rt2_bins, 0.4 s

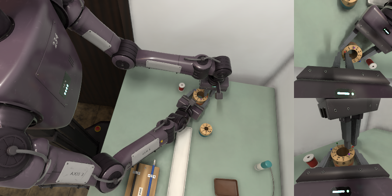R 584 148 33, 60 74 -30, 78 -63 0, 69. L 616 146 61, 0 0 -100, -99 12 0, 13. Base. Camera 380 -297 896, -5 45 -89, 100 2 -4

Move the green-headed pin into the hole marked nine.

0 128 128 128 128 128 128 117 128 128 138 128 128 128 225 128 128 128
